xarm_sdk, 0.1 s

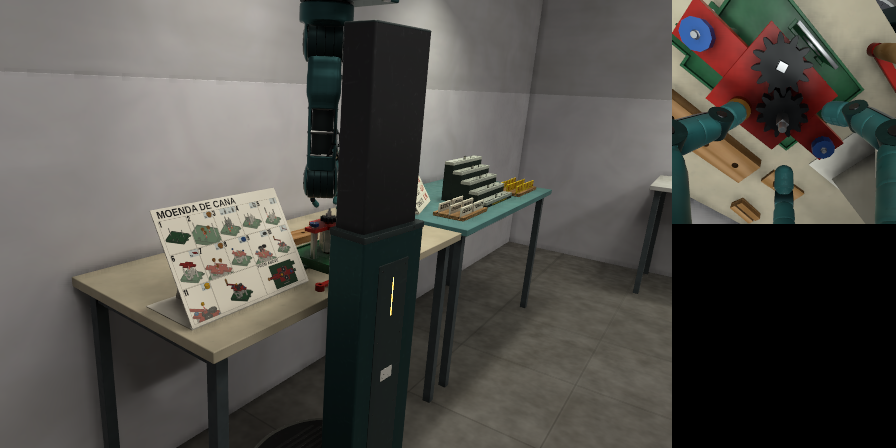R 272 -242 197, 0 0 -100, -36 93 0, 73, tips 0 -45 152, 39 22 152, -39 22 152. Base. Camera -835 934 576, 65 -71 -27, -73 -68 4
arm.set_servo_cartesian([272.1, -242.0, 196.7, -179.9, -0.3, -159.2])
arm.set_gripper_position(418)
arm.move_thumb(0.0, -44.6, 152.1)
arm.move_index(38.8, 22.4, 152.4)
arm.move_middle(-38.7, 22.4, 152.3)
base.move(0.0, 0.0, 0.0)

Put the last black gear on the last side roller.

arm.set_servo_cartesian([270.4, -242.0, 197.2, -179.9, -0.2, -159.2])
arm.set_gripper_position(420)
arm.move_thumb(0.0, -44.8, 152.1)
arm.move_index(39.3, 22.3, 152.4)
arm.move_middle(-38.5, 22.5, 152.4)
base.move(-26.6, -0.1, 0.2)
